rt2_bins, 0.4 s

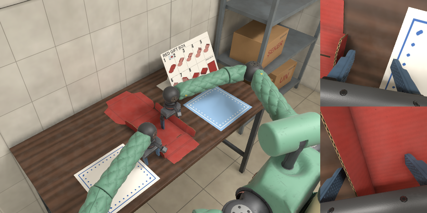R 726 -81 16, 0 -2 -100, 3 100 -2, 109. L 595 183 42, -1 -11 -99, 3 99 -11, 66. Base. Camera -81 777 1214, 53 -51 -68, -70 -72 0

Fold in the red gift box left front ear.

0 128 128 128 128 128 128 0 121 107 129 129 127 128 102 128 128 128
